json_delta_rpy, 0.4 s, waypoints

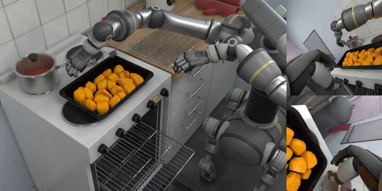R 750 -563 1061, -10 -46 -88, 100 -3 -9, 20, tips 13 28 103, 18 57 104, 3 63 105, -10 63 102, -23 66 92. L 554 -216 1116, 18 -43 -89, -65 63 -43, 32, tips 13 -19 104, 18 -62 105, 3 -64 105, -10 -64 102, -23 -67 92. Camera 1376 237 1817, -59 -45 -67, -61 79 0

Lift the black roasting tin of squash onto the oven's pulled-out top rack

{"right": {"position": {"x": 38.4, "y": -7.2, "z": -18.8}, "rotation": {"roll": -11.1, "pitch": 2.2, "yaw": -0.3}, "grip": 0.42, "thumb": {"thumb_x": -1.3, "thumb_y": -11.4, "thumb_z": 2.1}, "index": {"index_x": 0.0, "index_y": 5.4, "index_z": 1.6}, "middle": {"middle_x": 0.0, "middle_y": 0.1, "middle_z": 0.6}, "ring": {"ring_x": 0.0, "ring_y": 0.3, "ring_z": 0.0}, "little": {"little_x": 0.0, "little_y": -1.2, "little_z": 0.0}}, "left": {"position": {"x": -25.6, "y": -81.1, "z": -68.2}, "rotation": {"roll": -8.6, "pitch": -12.2, "yaw": -23.0}, "grip": 0.45, "thumb": {"thumb_x": 0.0, "thumb_y": 3.7, "thumb_z": 0.2}, "index": {"index_x": 0.0, "index_y": -1.6, "index_z": 0.4}, "middle": {"middle_x": 0.0, "middle_y": -0.5, "middle_z": 0.2}, "ring": {"ring_x": 0.0, "ring_y": 0.2, "ring_z": 0.0}, "little": {"little_x": 0.0, "little_y": 1.4, "little_z": -0.1}}}
